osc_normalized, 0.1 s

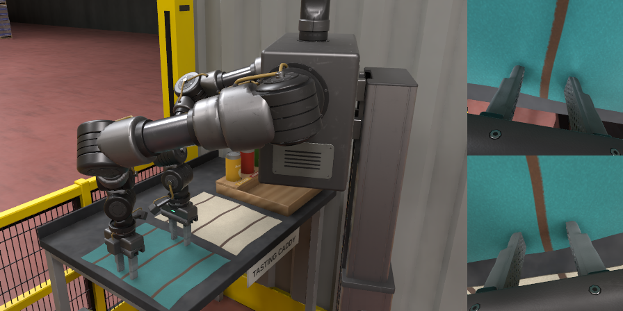R 420 -118 814, 0 0 -100, 91 -42 1, 45. L 507 71 814, 1 0 -100, -91 42 0, 45. Base. Camera -8 970 1537, 22 -91 -36, -97 -23 0

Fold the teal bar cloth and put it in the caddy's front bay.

[0.000, 0.000, 0.000, 0.001, 0.001, -0.006, 0.18, 0.000, 0.000, 0.000, 0.000, 0.000, 0.000, 0.18, 0.000, 0.000, 0.000]
